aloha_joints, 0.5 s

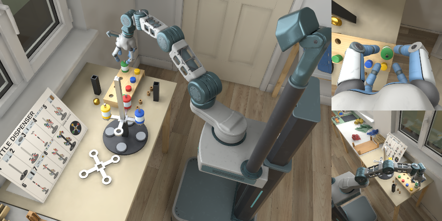R joints 26 8 57 48 -20 65 109, 707 -335 153, 20 4 -98, -55 -82 -15, 57, tips 0 -38 157, 38 0 157, 0 38 157, -37 0 157. Torso joints 584. Base. Camera 136 819 1281, 16 -60 -78, -96 -29 2
[0.460, 0.138, 0.998, 0.837, -0.355, 1.136, 1.904, 0.36, 0.000, -0.038, 0.157, 0.038, 0.000, 0.157, 0.000, 0.038, 0.157, -0.037, 0.000, 0.157, 0.584, 0.000, 0.000, 0.000]

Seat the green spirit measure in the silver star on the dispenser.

[0.443, 0.149, 1.036, 0.900, -0.291, 1.039, 1.839, 0.30, 0.000, -0.033, 0.157, 0.033, 0.000, 0.157, 0.000, 0.033, 0.157, -0.034, 0.000, 0.157, 0.584, 0.000, 0.000, 0.000]
